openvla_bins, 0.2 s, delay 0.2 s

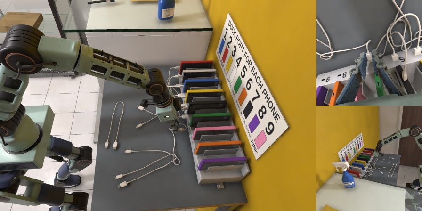R 76 89 885, 31 58 75, -2 -79 61, 15. Base. Camera 802, 4 -61 -79

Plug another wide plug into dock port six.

130 128 128 128 128 128 0 128 128 128
